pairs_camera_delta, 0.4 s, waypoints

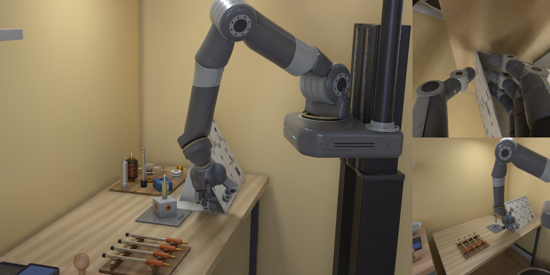R 41 197 1830, 27 65 71, -96 15 22, 19, tips 0 -22 175, 30 20 178, 0 20 178, -30 21 178. Base. Camera 656, 2 -97 -22

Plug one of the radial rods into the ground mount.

position x=+21 y=-1 z=+3 rotation rx=+0.0 ry=-1.2 rz=-0.2 grip=+1 thumb thumb_x=+0 thumb_y=+0 thumb_z=+0 index index_x=+0 index_y=+0 index_z=+0 middle middle_x=+0 middle_y=+0 middle_z=+0 ring ring_x=+0 ring_y=-1 ring_z=+0 | base forward=+0 left=+0 turn_left=+0.0
